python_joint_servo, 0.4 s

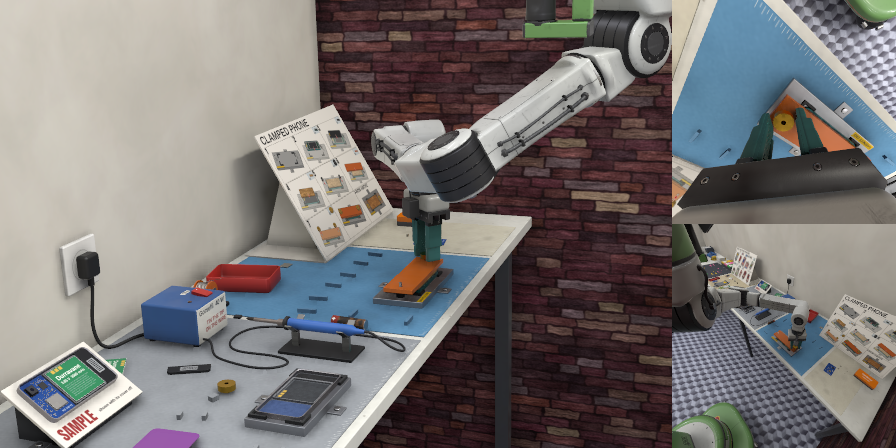R joints -52 64 101 110 -62 -89 -107, 701 -60 871, 0 0 -100, -73 68 0, 34. Torso joints 483. Base. Camera 195 1702 1448, 35 -90 -27, -93 -36 -4
arm.servo_j([-0.912, 1.123, 1.755, 1.912, -1.087, -1.559, -1.868])
arm.gripper.move(0.034)
torso.move(0.483)
base.move(0.000, 0.000, 0.000)

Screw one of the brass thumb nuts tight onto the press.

arm.servo_j([-0.952, 0.981, 1.656, 1.921, -0.988, -1.695, -2.591])
